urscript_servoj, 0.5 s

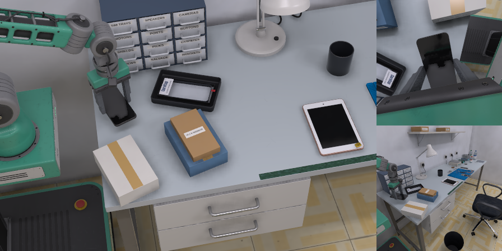R joints -9 -28 37 115 -1 56 80, 370 55 81, 0 1 -100, -94 -35 -1, 73. Torso joints 434. Camera 435 -1204 1474, 7 63 -78, 98 -18 -5
servoj([-0.1632, -0.4962, 0.6483, 2.0147, -0.0183, 0.9696, 1.3915])
rq_move(87)
set_torso([0.434])

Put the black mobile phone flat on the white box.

servoj([0.2183, -0.4843, 0.6253, 1.9977, 0.0070, 1.0009, 1.0142])
rq_move(106)
